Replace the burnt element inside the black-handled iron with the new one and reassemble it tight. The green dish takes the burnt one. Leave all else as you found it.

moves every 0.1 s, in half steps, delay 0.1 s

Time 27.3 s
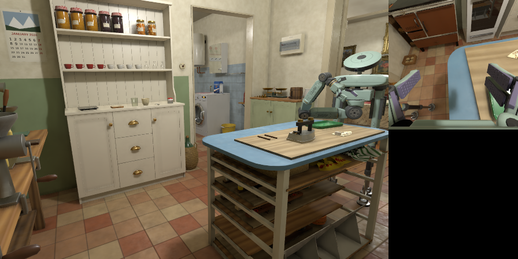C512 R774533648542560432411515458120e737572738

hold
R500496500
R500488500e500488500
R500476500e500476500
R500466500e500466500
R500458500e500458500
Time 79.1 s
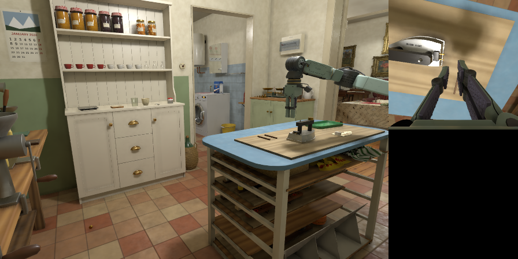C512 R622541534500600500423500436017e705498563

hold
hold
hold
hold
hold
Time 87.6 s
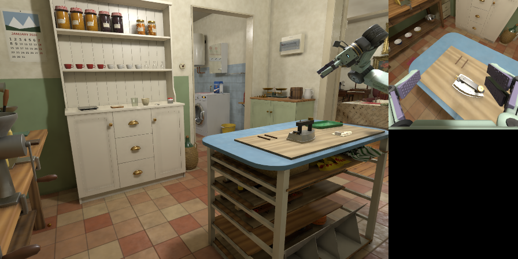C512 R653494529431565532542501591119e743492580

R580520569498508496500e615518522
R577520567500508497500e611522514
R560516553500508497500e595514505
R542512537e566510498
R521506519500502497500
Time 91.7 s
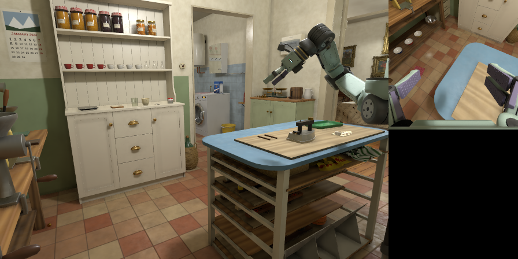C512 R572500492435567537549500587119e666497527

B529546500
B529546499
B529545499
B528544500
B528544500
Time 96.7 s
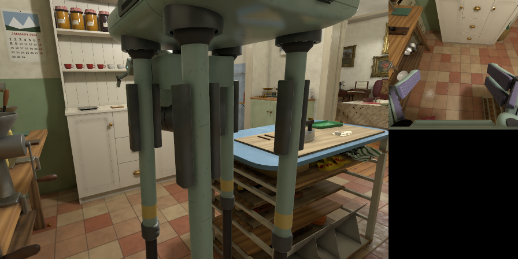C512 R423500529461567563585500553119e525497514

B524511482
B515507488
B508504494
B504501498
B504499501
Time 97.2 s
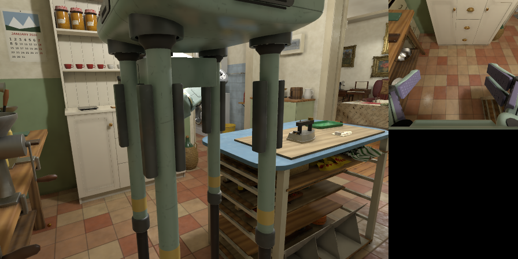C512 R421500539464567565588500548119e523497518

B509498503
B515498504
B521498504
B526497505
B531496506
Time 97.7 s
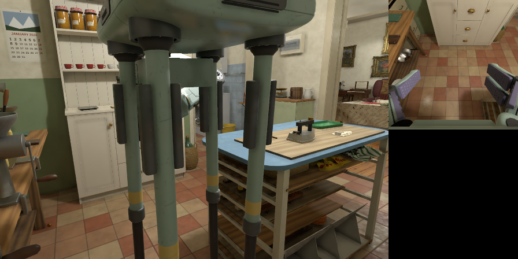C512 R417500544463567565587500549119e518497527

B534496507
B538495508
B542494509
B546494510
B550494511
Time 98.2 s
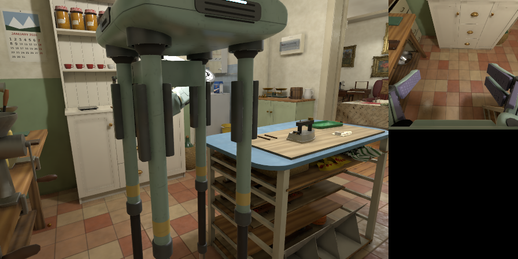C512 R405500562461567564585500552119e506497548

B554494511
B558493512
B559492513
B563492514
B565492514
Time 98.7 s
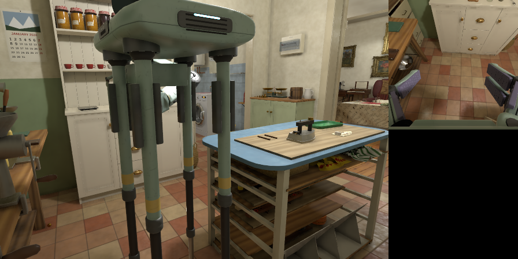C512 R388500584459567562583500555119e490497571

B568492514
B570492515
B570492515
B571491515
B573491516
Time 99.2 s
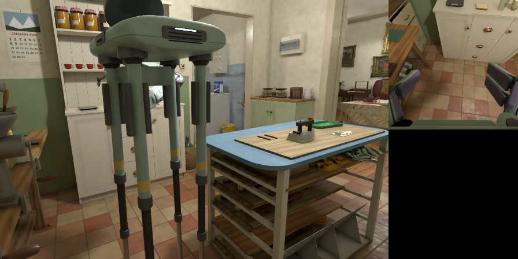C512 R360500615455567559580500560119e461497613

B573491516
B572491515
B573491515
B571491515
B571491516
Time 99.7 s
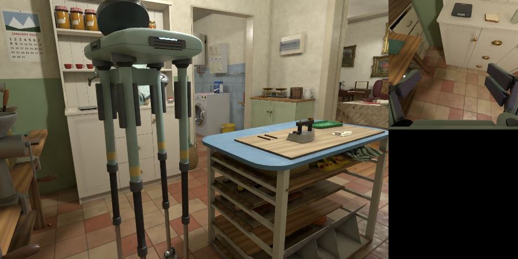C512 R332500644452567556576500565119e433497647

B571492516
B569492514
B568492514
B565492514
B562492514
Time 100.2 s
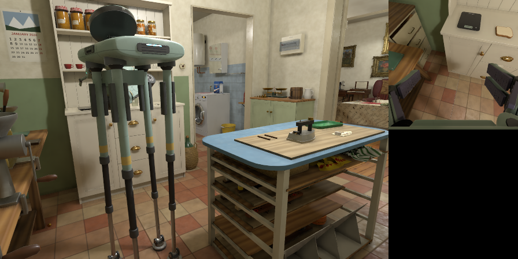C512 R306500667449567554572500569119e410497673

B559492513
B556493512
B553494511
B549494510
B545494510
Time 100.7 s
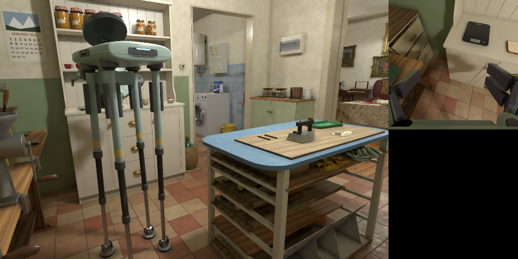C512 R281500688446567551569500572119e384497698

B541494509
B538495508
B532496507
B527497506
B523497505
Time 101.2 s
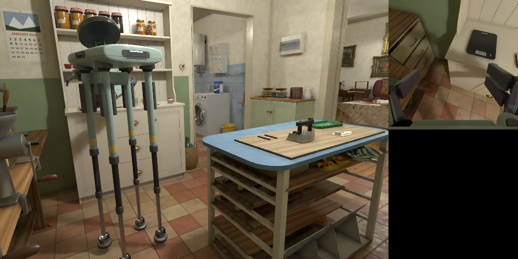C512 R262500702444567549566500575119e364497717

B519497504
B514498503
B508499501
B503500500
hold
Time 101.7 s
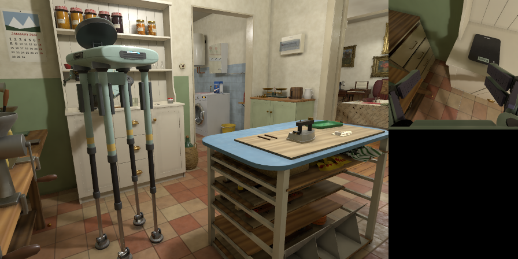C512 R256500707444567549566500575119e358497722

hold
hold
hold
R500502500
R500508500e500508500
R500516500e500516500
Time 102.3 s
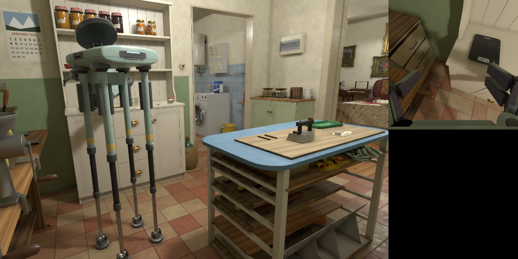C512 R256501707444567549566500575119e358498722

R500522500e500524500
R500528500e500528500
R500534500e500534500
R500540500e500540500
R500546500e500544500
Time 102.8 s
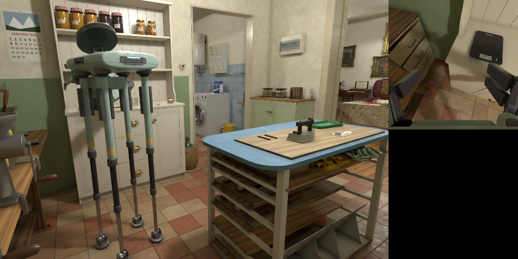C512 R256510707444567549566500575119e358507722

R500548500e501544501
R500548500e501544501
R500540500e500540500
R500540500e500540500
R500540500e500540500
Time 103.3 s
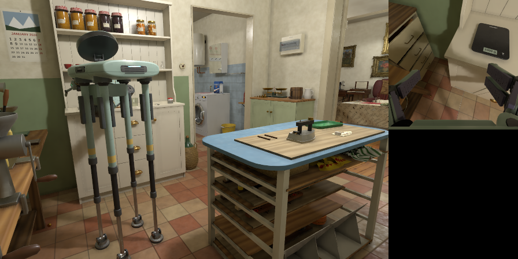C512 R256522707444567549566500575119e359518722

R500540500e500540500
R500540500e500540500
R500538500e500540500
R500538500e500540500
R500542500e500542500
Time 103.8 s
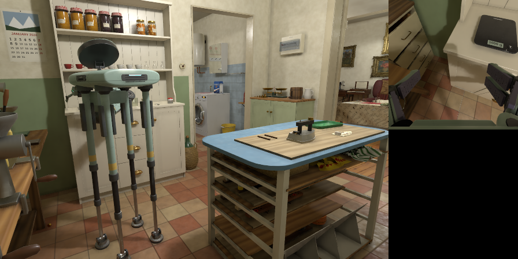C512 R256533707444567549566500575119e359529722

R500542500e500542500
R500544500e500542500
R500540500e500540500
R500540500e500540500
R500538500e500540500
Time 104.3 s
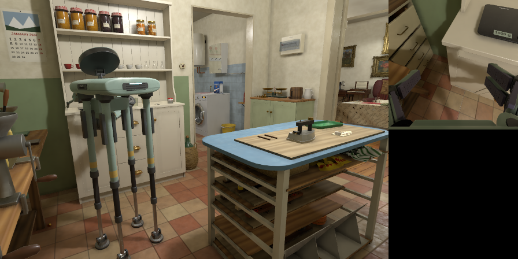C512 R256544707444567549566500575119e359541722

R500542500e500542500
R500542500e500542500
R500540500e500540500
R500540500e500540500
R500540500e500540500
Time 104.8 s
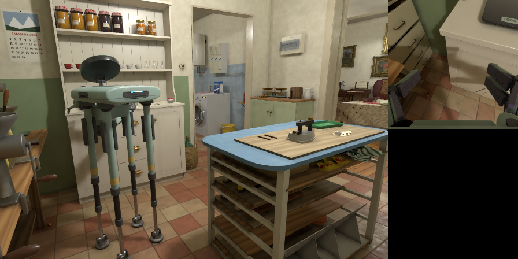C512 R256555707444567549566500575119e359552722

R500542500e500542500
R500540500e500540500
R500540500e500540500
R500540500e500540500
R500540500e500540500
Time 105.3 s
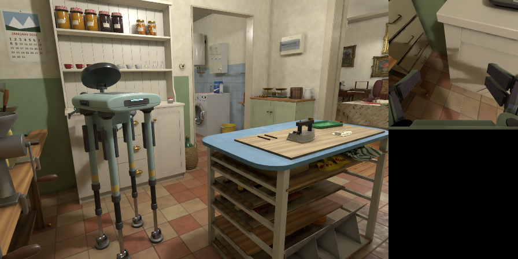C512 R256567707444567549566500575119e359563722

R500540500e500540500
R500540500e500540500
R500542500e500542500
R500540500e500540500
R500538500e500538500
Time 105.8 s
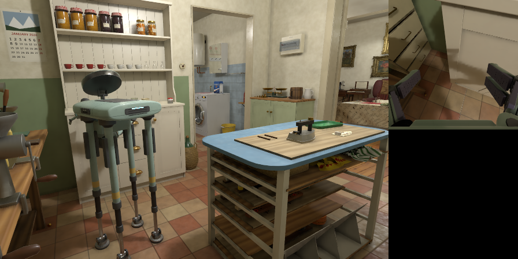C512 R256578707444567549566500575119e359574722

R500540500e500540500
R500540500e500540500
R500540500e500540500
R500538500e500538500
R500538500e500538500
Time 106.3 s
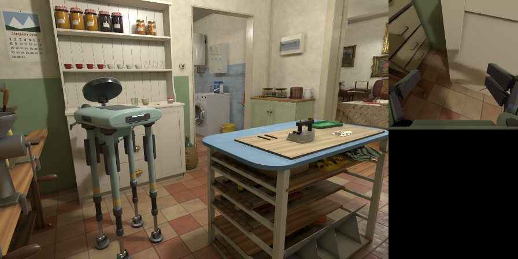C512 R256588707444567549566500575119e359583722

R500540500e500540500
R500536500e500540500
R500532500e499538499
R500526500e499532499
R500520500e500522500
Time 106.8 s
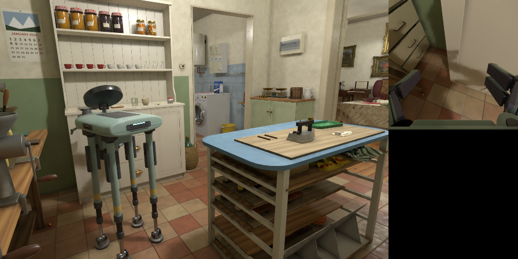C512 R256598707444567549566500575119e358596722

R500512500e500512500
R500508500
hold
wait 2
R500502500
R500512500e500512500
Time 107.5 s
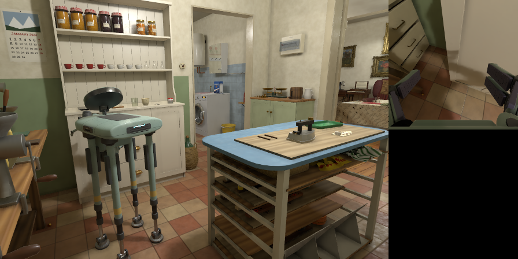C512 R256600707444567549566500575119e358597722

R500528500e500528500
R500542500e500542500
R500550500e501548501
R500556500e501550501
R500550500e501546501
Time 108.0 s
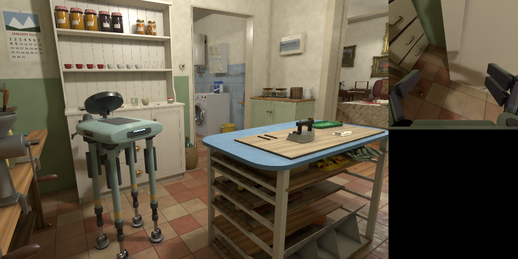C512 R256610707444567549566500575119e359608722

R500540500e500540500
R500538500e500540500
R500540500e500540500
R500536500e500538500
R500524500e499530499
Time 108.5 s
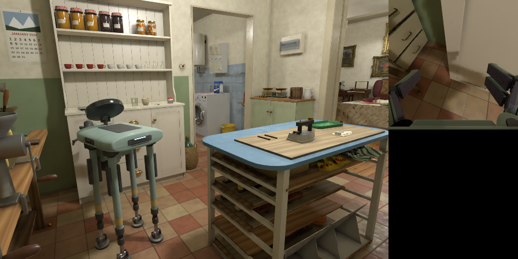C512 R256622707444567549566500575119e359619722

hold
hold
hold
hold
hold
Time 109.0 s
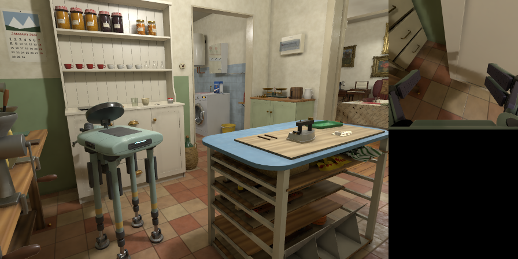C512 R256623707444567549566500575119e358621722

R493520493498498496460
R482540484495496493460
R473564473494494492460
R467584465492494488460
R464592462491492486460
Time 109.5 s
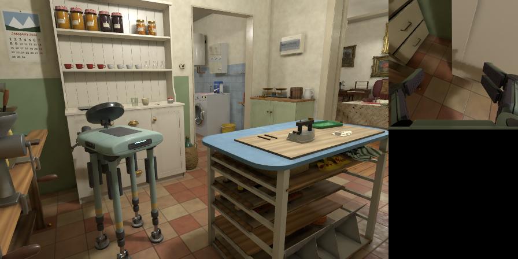C512 R250637701447573544563499578100e352621724

R461594460491490486460
R462592461491490486460
R462592461491492486460e440522516
R462592461489492488467
R464592460491490489500
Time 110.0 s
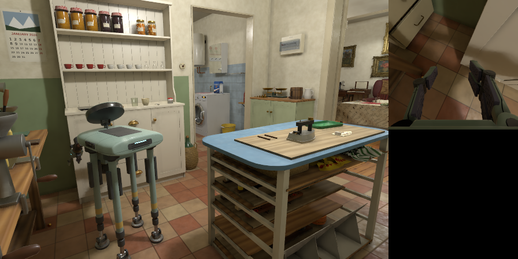C512 R240663690454583533556498583054e336626728

R467590459492490491500
R465592458492490491500
R466594457494490495500
R469590456496490496500
R469592456497490497500
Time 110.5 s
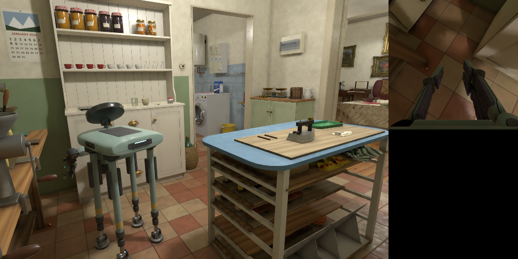C512 R230688679458587524548499588040e319635729

R471590458497490500500
R472594453499490501500
R472592453500490503500
R473590455500490503500
R473590455500490503500
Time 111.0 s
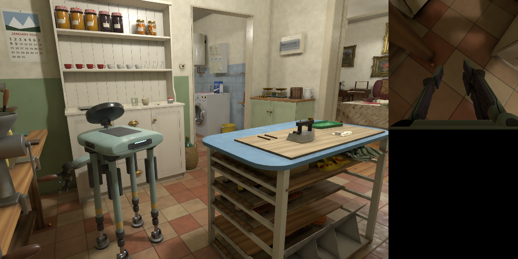C512 R222714666455587519539500592040e304649726

R472592456500490503500
R473592455500490503500
R472594453500492503500
R471592455500492503500e453552469
R472592456500490503500e443526462
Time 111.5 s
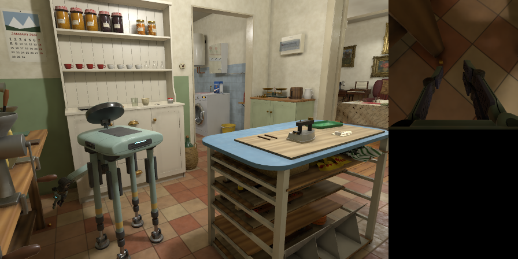C512 R215740654452587516531500595040e290665719

R474586458500490503500e438508461
R480568466501494501500e446498468
R486546477500496500500e465506474
R491524489e485508487
Re499502499
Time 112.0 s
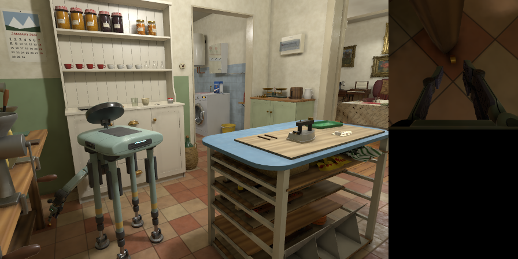C512 R210756646451586514526500597040e278667711

hold
hold
R492514506500492503491
R484528509500486503500
R478538510500486503500e500508497
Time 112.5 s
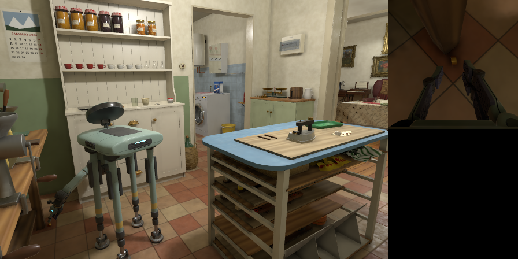C512 R208759647449585511521500598037e279667711

R475542510500490503500e485498489
R476542508500494503500e482500487
R479534505500496500500e481500485
R485524502e485502487
R489514501500500500500e491502492
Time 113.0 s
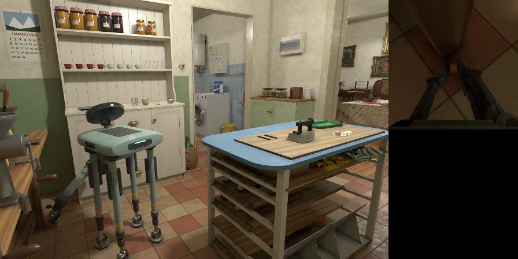C512 R203769649448585508515500599031e276668708

R492512500
R493512502
R496506502
hold
hold
R497502500500500500476
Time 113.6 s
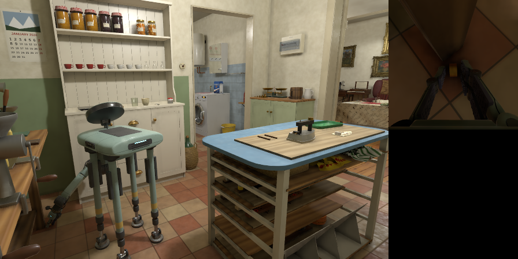C512 R201771649448585508515500599031e274669707

hold
hold
R500500500
R505492497499500501500
R513480498
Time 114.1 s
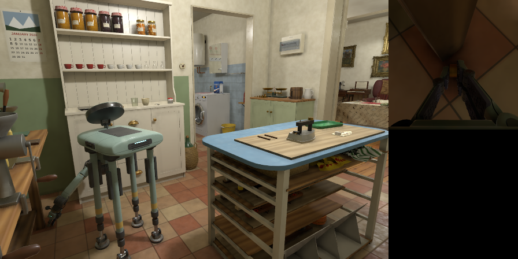C512 R201770649448585508515500599014e274669707

R521464497
R530448497e512466519
R541430496e515452522
R547416502500502500500e523438528
R543408515500506497500
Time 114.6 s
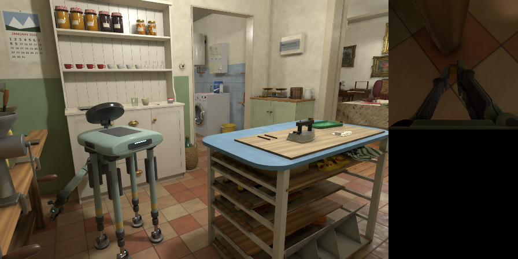C512 R211754648447585508516500599013e279658713

R537404531498510496500
R528406541498512496500
R524408545500514497500e547418526
R524406548500514497500e549414517
R525408547498514496500e558418517
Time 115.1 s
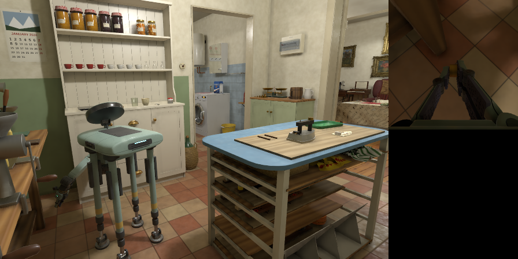C512 R218731657450586512525501597013e289641720

R525408547498514496500e563420514
R524406548500514497500e565418505
R524406548500514497500e573446509
R525406547500514497500e577480516
R525406550501516499500e576504520
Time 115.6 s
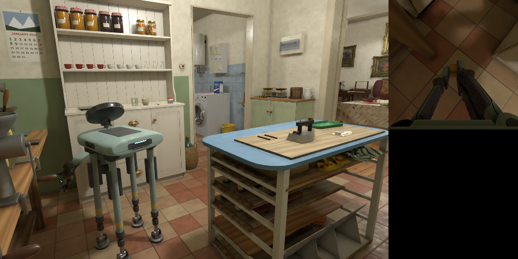C512 R226702672455588518539501592013e311621724

R525408547501514501500e573490509
R528406547503514503500e571476502
R529406545503514503500e564496504
R529406545504512504500e562500502
R531406544507512507500
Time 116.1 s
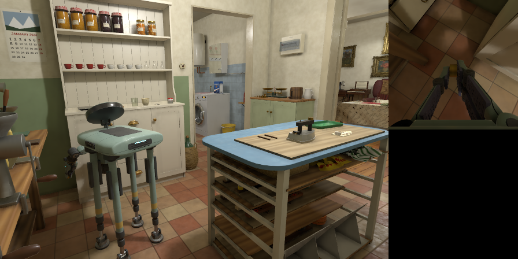C512 R234677684456586526550500587013e331619726

R532404542508512509500
R535406542508512512500
R535408542508510512500
R535406539511510512500
R535406539511510512500
